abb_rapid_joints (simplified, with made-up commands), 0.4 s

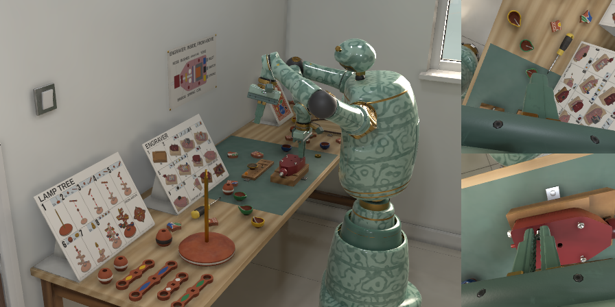R joints 115 16 -114 130 111 -81 150, 324 -52 101, 0 -3 -100, 26 97 -3, 8. L joints 153 59 -112 111 151 -129 3, 457 336 376, 20 18 -96, 98 -1 20, 0. Torso joints 247. Base. Camera 117 2371 1079, 20 -91 -38, -98 -21 1
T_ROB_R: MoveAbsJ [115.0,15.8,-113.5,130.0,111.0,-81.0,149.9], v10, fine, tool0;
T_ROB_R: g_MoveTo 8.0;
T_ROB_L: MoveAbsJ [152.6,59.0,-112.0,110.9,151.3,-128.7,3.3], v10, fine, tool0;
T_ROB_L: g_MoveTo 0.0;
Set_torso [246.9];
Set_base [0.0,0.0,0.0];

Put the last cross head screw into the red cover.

T_ROB_R: MoveAbsJ [114.3,15.5,-114.0,129.7,110.0,-80.8,150.2], v20, fine, tool0;
T_ROB_R: g_MoveTo 5.4;
T_ROB_L: MoveAbsJ [152.6,59.0,-112.0,110.9,151.4,-128.7,3.4], v10, fine, tool0;
T_ROB_L: g_MoveTo 0.2;
